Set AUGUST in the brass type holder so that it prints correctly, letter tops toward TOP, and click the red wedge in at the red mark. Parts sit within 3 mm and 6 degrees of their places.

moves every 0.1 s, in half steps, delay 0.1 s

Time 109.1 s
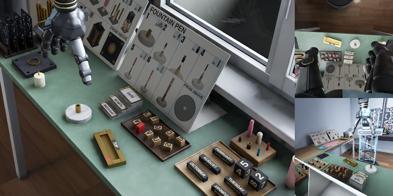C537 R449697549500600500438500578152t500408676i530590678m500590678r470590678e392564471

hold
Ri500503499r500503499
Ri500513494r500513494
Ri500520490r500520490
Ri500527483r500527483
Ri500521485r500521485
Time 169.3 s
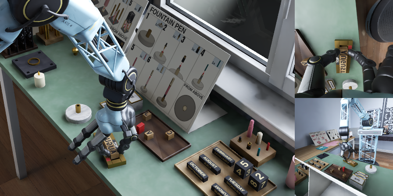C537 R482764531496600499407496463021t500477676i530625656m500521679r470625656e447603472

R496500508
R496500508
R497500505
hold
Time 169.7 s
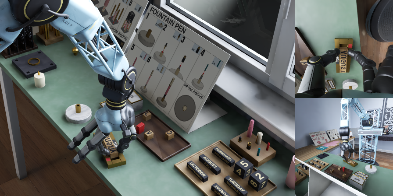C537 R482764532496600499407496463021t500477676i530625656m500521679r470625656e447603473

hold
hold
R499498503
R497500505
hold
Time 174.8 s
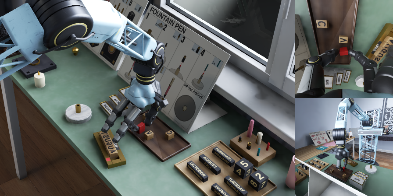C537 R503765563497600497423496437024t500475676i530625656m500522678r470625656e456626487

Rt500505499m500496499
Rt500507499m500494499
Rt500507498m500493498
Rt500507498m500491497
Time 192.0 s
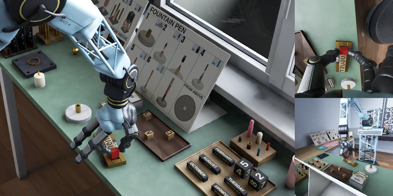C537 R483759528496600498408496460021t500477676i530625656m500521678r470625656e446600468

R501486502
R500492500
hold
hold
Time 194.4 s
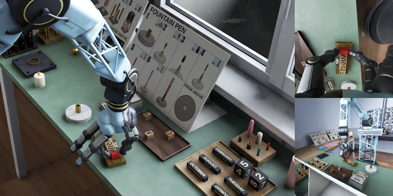C537 R483764528496600498408496460035t500470676i530625656m500528678r470625656e448603470

Rt500501500m500499500
Rt500504500m500497500
Rm500497500
hold
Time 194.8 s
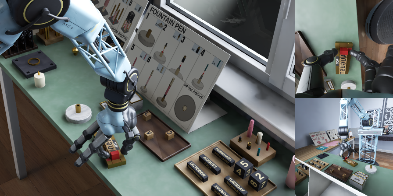C537 R483764528496600498408496460033t500471676i530625656m500527678r470625656e448603470

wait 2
R500492500
R500484500
R502476499
R504476501
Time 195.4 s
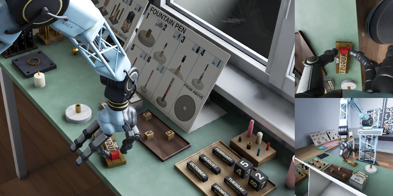C537 R483761528496600498408496460033t500471676i530625656m500527678r470625656e447601469

R513482506e496494499
R520488510e501502502
R525496511e505508503
R524500509
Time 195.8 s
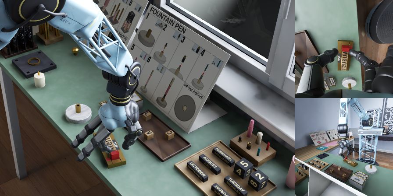C537 R486758530496600498408496460033t500471676i530625656m500527678r470625656e447601469

R516502505
R510504505
R504506501
R500510500
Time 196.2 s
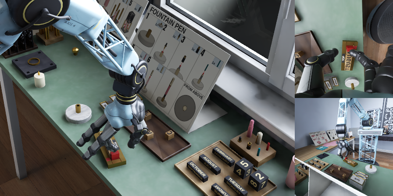C537 R489759531496600498408496460033t500471676i530625656m500527678r470625656e448603469

R500510500
R500510500
R500510500m500500501
R500512500m500501502
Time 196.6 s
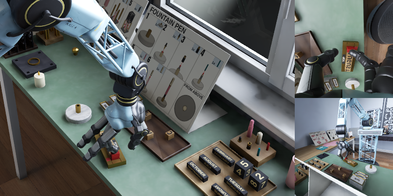C537 R489760531496600498408495460031t500471676i530625656m500526677r470625656e448604469

R500514500m500500502
hold
Rm500499502
R502514499
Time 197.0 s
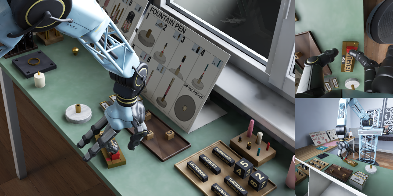C537 R489760531495600498408495460031t500471676i530625656m500526677r470625656e449605469

Rm500498502
Rm500497502
hold
R502506499m500498502
R502494499m500499502
R494468496m500500502
R482434489m500502501
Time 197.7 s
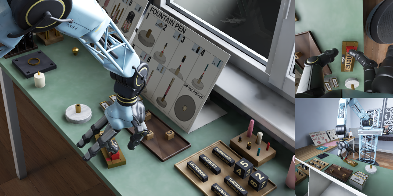C537 R489759531495600498408495460030t500471676i530625656m500525679r470625656e448603468

R461406477m500502499
R440400465
R426406455
R420420450
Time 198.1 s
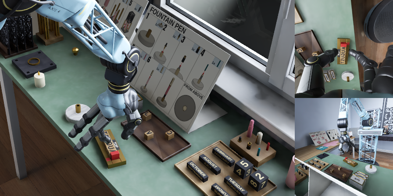C537 R480742525497600498408496460032t500471676i530625656m500526678r470625656e434586461

R427440452
R439464457
R456484468
R472502480
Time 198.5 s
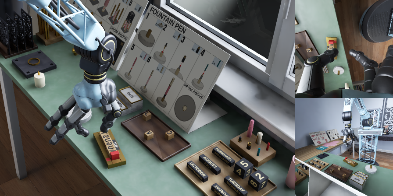C537 R467731516497600498408497460032t500471676i530625656m500527678r470625656e422576454

R487510492
hold
hold
hold
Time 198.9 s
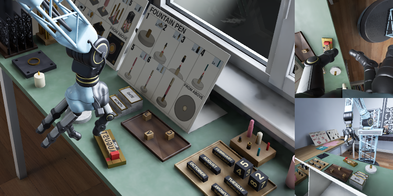C537 R464732514496600498408496460032t500471676i530625656m500527678r470625656e422576454

hold
hold
hold
hold
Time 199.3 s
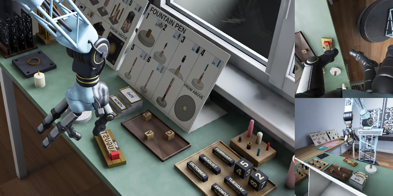C537 R464732514496600498408496460032t500471676i530625656m500527678r470625656e422576454

hold
hold
hold
hold
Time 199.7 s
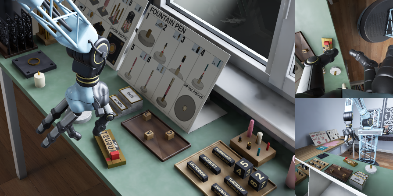C537 R464732514496600498408496460032t500471676i530625656m500527678r470625656e422576454

done
